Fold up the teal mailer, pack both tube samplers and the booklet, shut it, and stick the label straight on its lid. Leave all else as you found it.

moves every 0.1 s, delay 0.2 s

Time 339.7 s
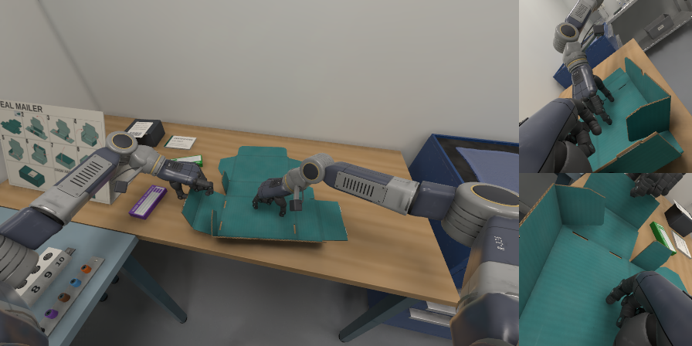C544 R508642352500600500405500533047t514506625i514592626m506544573r490541564l478539559e595577302 L457622350531595499405531504030t516484607i516422608m506456575r490460566l478461560e392587284

L542492498500500500500e509496513
L543499498500500503500e511493516
L541506499500500506500e514494517
L536508499500499506500e514495516
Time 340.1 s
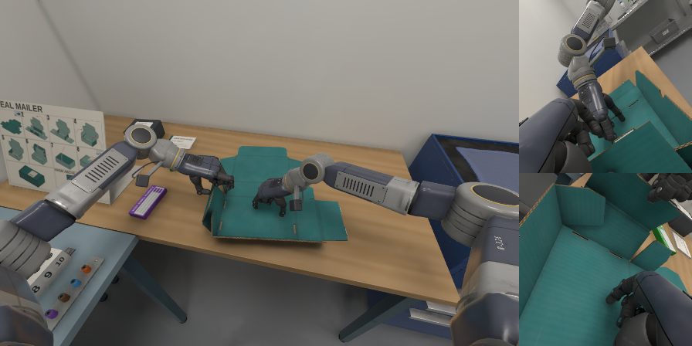C544 R507642352500600500405500533047t514506625i514592626m506544573r490541564l478539559e595577302 L473617349532595499405532505030t516484607i516422608m506456575r490460566l478461560e395586288

L514494501500497505500e503490507
L490477504500494504500e491483498
L479469505500493503500e486479494
L479470504500494503500e488481494
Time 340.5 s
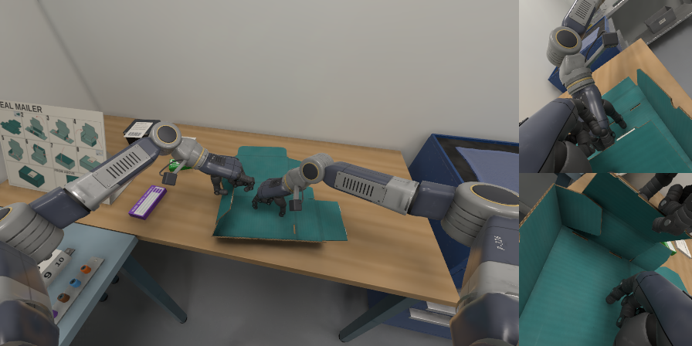C545 R507642352500600500405500533047t515506625i515592626m506544573r490541564l478539559e594577302 L483616349524597499403524502030t516484607i516422608m506456575r490460566l478461560e398582294

L488482503500496502500e493488496
L497494502
hold
hold
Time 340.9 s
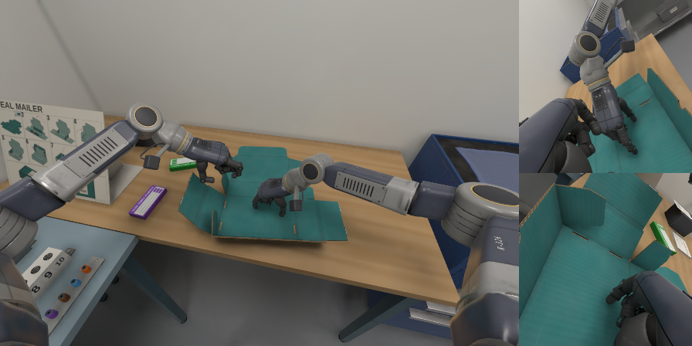C544 R507642352500600500405500533047t514506625i514592626m506544573r490541564l478539559e595577302 L476606351521598502402521494030t516484607i516422608m506456575r490460566l478461560e394574292

hold
R505508499500503500500t501493500r500500501 L501505500500501506500t499506509i499492512
R505498500500506500500t500491500i500504500 L502510500499501512500t499512515i499485517
R503480501500505501500t500493500i500505500m500500501e506486499 L503512500499501514500t500515515i500488514
R501462500t500495500r500500501l500500501e505476501 L501511499500501513500t500510508
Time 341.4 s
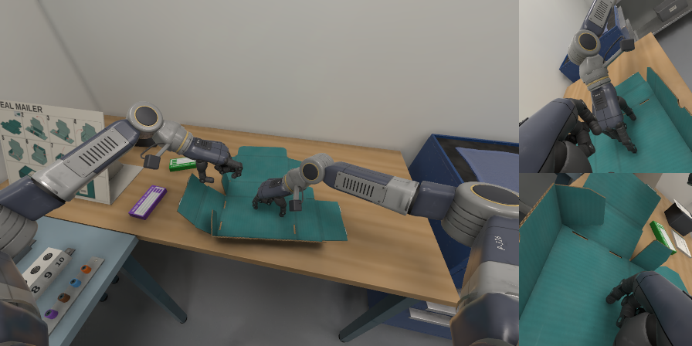C545 R508642352501600500406501534051t515503625i515594625m506544573r490541565l478539559e595576302 L475607351518598501402518495032t516485609i515420612m506456575r490460566l478461560e394573293

R500454498 L500506497500501508500t501505503i500498501
R499456497 Lt500501501
R500474498 Lt500502500
R500492499 Li500499500
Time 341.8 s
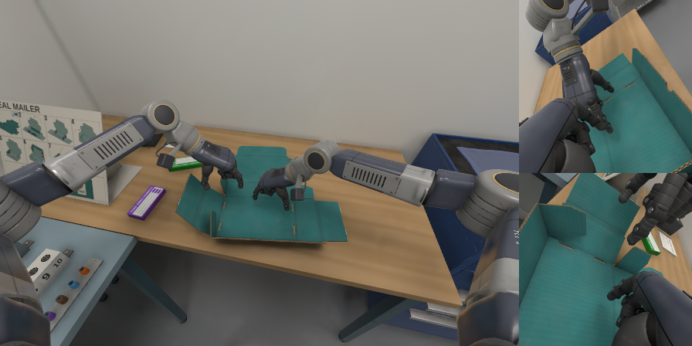C545 R508629352500600500407500538061t515495625i515599625m506544574r490541566l478539560e597568301 L475611350500600500400500496053t516500624i515407625m506456575r490460566l478461560e397567295

R500500500
hold
hold
hold
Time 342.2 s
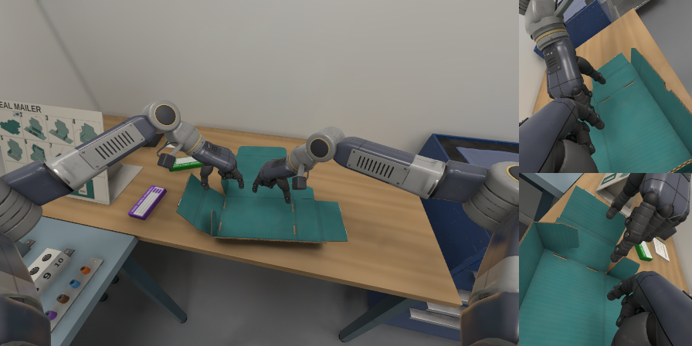C545 R508622352500600500407500538062t515495625i515599625m506544574r490541566l478539560e598565301 L475611350500600500400500496056t516501624i515405625m506456575r490460566l478461560e397567296

L500499498
L500499497
hold
L500500498
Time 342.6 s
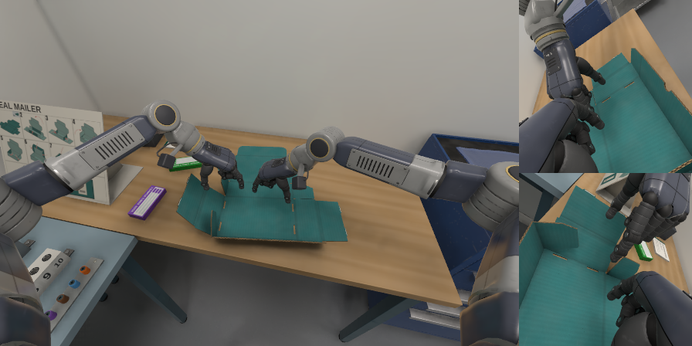C545 R508622352500600500407500538062t515494625i515599625m506544574r490541566l478539560e597565301 L475611350500600500400500496056t516501624i515405625m506456575r490460566l478461560e397567296

hold
hold
R510499494502504503500t500504500i500495500
R519498490504507506500t500509499i500488495e525500479
R523497488505508507500t500510496i500489494e529502473
